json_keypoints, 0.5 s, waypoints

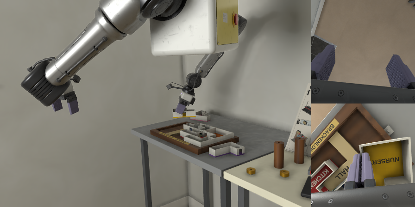R 285 -512 116, 41 19 -89, 41 -91 0, 2. L 561 1 232, 0 -16 -99, -98 18 -3, 94. Base. Camera -282 861 462, 45 -87 -20, -89 -44 -6
{"right": {"points": [235.2, -534.6, 222.8, 280.2, -501.6, 116.1, 289.3, -521.6, 116.0]}, "left": {"points": [561.0, 20.0, 350.7, 504.7, 11.0, 230.7, 616.8, -9.7, 233.9]}, "base": [0.0, 0.0, 0.000]}

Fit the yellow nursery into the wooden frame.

{"right": {"points": [277.4, -504.0, 215.1, 302.3, -454.6, 108.1, 318.4, -466.4, 108.3]}, "left": {"points": [561.4, 19.7, 351.2, 505.2, 10.6, 231.2, 617.2, -10.1, 234.4]}, "base": [0.0, -0.2, 0.000]}
